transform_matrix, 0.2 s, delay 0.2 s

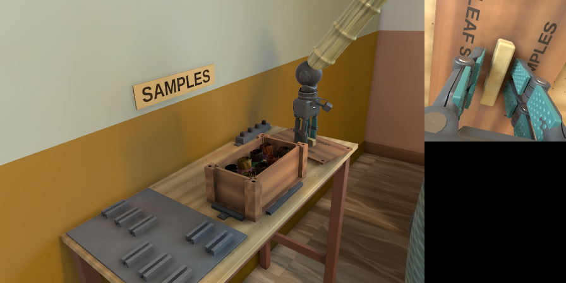R 646 -463 29, 0 0 -100, 18 98 0, 36. Camera 125 539 507, 65 -65 -40, -73 -68 -6
matrix: -0.983 0.183 0.000 0.646 0.183 0.983 -0.003 -0.463 0.000 -0.003 -1.000 0.029; gripper: 0.036

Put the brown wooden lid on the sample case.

matrix: -0.982 0.189 0.000 0.647 0.189 0.982 -0.002 -0.462 0.000 -0.002 -1.000 0.029; gripper: 0.010
